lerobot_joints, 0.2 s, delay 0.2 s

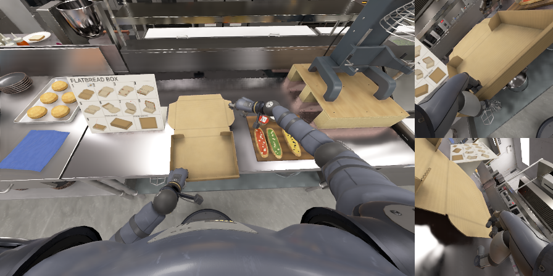R joints 44 35 -53 58 109 -31 -84, 688 -214 64, 44 14 -89, 45 82 36, 30, tips 16 16 107, 16 78 107, 6 44 74, -10 41 66, -22 39 60. L joints -16 26 -43 126 -22 -65 44, 317 86 12, 8 -1 -100, -98 17 -8, 3, tips 15 -39 123, 20 -58 124, 3 -56 124, -13 -54 121, -27 -56 110. Torso joints 868. Base. Head -4 57. Camera 120 -5 676, 54 -4 -84, -7 -100 0
{"right_j1.pos": 44.2, "right_j2.pos": 34.7, "right_j3.pos": -52.9, "right_j4.pos": 58.4, "right_j5.pos": 109.2, "right_j6.pos": -31.3, "right_j7.pos": -84.4, "right_grip.pos": 31, "right_thumb_x.pos": 16.3, "right_thumb_y.pos": 15.8, "right_thumb_z.pos": 107.0, "right_index_x.pos": 16.2, "right_index_y.pos": 78.2, "right_index_z.pos": 107.5, "right_middle_x.pos": 6.3, "right_middle_y.pos": 43.6, "right_middle_z.pos": 74.3, "right_ring_x.pos": -10.0, "right_ring_y.pos": 40.6, "right_ring_z.pos": 66.3, "right_little_x.pos": -21.6, "right_little_y.pos": 38.9, "right_little_z.pos": 59.6, "left_j1.pos": -16.3, "left_j2.pos": 25.5, "left_j3.pos": -43.4, "left_j4.pos": 125.9, "left_j5.pos": -21.7, "left_j6.pos": -65.2, "left_j7.pos": 44.3, "left_grip.pos": 3, "left_thumb_x.pos": 15.1, "left_thumb_y.pos": -39.4, "left_thumb_z.pos": 123.0, "left_index_x.pos": 19.8, "left_index_y.pos": -58.4, "left_index_z.pos": 124.5, "left_middle_x.pos": 3.3, "left_middle_y.pos": -56.5, "left_middle_z.pos": 123.8, "left_ring_x.pos": -12.5, "left_ring_y.pos": -54.4, "left_ring_z.pos": 120.5, "left_little_x.pos": -27.2, "left_little_y.pos": -56.5, "left_little_z.pos": 109.5, "t1.pos": 868.3, "forward.pos": 0.0, "left.pos": 0.0, "turn_left.pos": 0.0, "pan.pos": -4.1, "tilt.pos": 57.0}

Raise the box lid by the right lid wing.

{"right_j1.pos": 44.9, "right_j2.pos": 30.9, "right_j3.pos": -50.2, "right_j4.pos": 52.5, "right_j5.pos": 110.0, "right_j6.pos": -31.3, "right_j7.pos": -89.1, "right_grip.pos": 32, "right_thumb_x.pos": 16.1, "right_thumb_y.pos": 15.3, "right_thumb_z.pos": 107.7, "right_index_x.pos": 16.0, "right_index_y.pos": 78.3, "right_index_z.pos": 107.2, "right_middle_x.pos": 6.3, "right_middle_y.pos": 44.3, "right_middle_z.pos": 74.3, "right_ring_x.pos": -10.1, "right_ring_y.pos": 40.9, "right_ring_z.pos": 66.4, "right_little_x.pos": -20.9, "right_little_y.pos": 38.9, "right_little_z.pos": 59.8, "left_j1.pos": -16.2, "left_j2.pos": 25.5, "left_j3.pos": -43.4, "left_j4.pos": 125.2, "left_j5.pos": -21.4, "left_j6.pos": -65.2, "left_j7.pos": 44.2, "left_grip.pos": 0, "left_thumb_x.pos": 16.9, "left_thumb_y.pos": -69.5, "left_thumb_z.pos": 107.9, "left_index_x.pos": 19.8, "left_index_y.pos": -35.7, "left_index_z.pos": 113.4, "left_middle_x.pos": 4.5, "left_middle_y.pos": -45.7, "left_middle_z.pos": 118.2, "left_ring_x.pos": -12.0, "left_ring_y.pos": -53.3, "left_ring_z.pos": 119.8, "left_little_x.pos": -27.3, "left_little_y.pos": -56.3, "left_little_z.pos": 109.5, "t1.pos": 868.0, "forward.pos": 0.0, "left.pos": 0.0, "turn_left.pos": 0.0, "pan.pos": -4.0, "tilt.pos": 57.0}
